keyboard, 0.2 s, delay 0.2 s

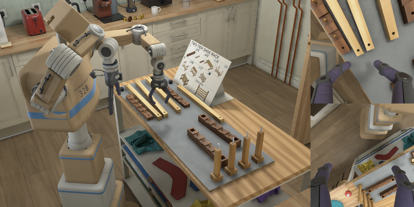R -202 752 1235, 0 100 0, 13 0 99, 126, tips 0 -74 146, 0 74 147. L -24 1029 1668, 0 100 1, 100 0 7, 49, tips 0 33 146, 0 -32 147. Base. Camera 1161, -3 53 85, 100 5 0

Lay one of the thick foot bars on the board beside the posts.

R> d1 L> d1 s1 B 16 -11 -1.5
